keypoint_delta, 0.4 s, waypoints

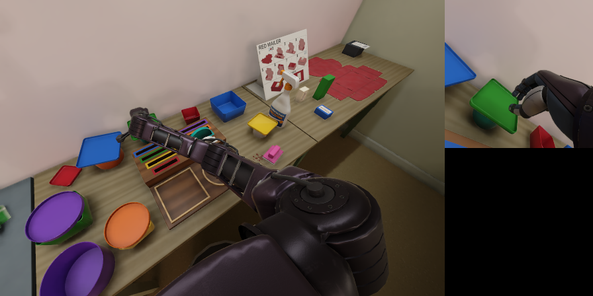R -338 480 486, -20 91 37, -44 -42 79, 15, tips 13 25 105, 20 52 105, 6 53 105, -8 34 55, -18 33 50. Base. Head -36 53. Camera 627, 0 80 60, 100 0 0

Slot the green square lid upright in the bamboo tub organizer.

R500569499503504495497498506t500497500i500504500m500504500r500499500l500500500 B500500500
